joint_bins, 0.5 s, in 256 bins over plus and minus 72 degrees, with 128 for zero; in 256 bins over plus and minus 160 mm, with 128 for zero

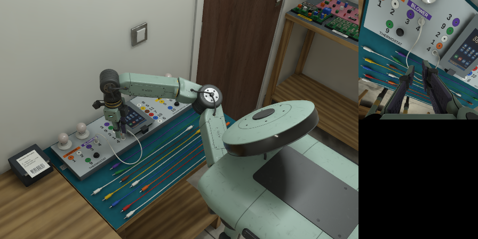R joints 41 113 -77 90 -64 107 25, 708 65 998, -7 -4 -100, 50 -87 0, 18. Torso joints 584. Base. Camera -166 676 2112, 48 -52 -70, -70 -71 5

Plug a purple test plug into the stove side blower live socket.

121 123 133 137 122 127 92 38 128 128 128 128
